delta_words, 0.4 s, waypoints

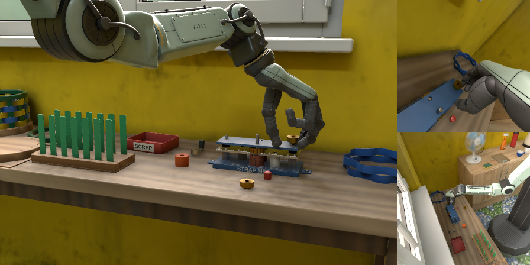R 189 225 891, 0 100 0, 100 0 3, 34, tips 18 31 149, 30 86 151, 8 82 150, -13 49 79. Camera 304, 0 23 97, 100 0 0

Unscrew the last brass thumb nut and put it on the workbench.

R right 13 up 2 away 40 cw 2 close 2t501499500i501496499m500498499r500500499
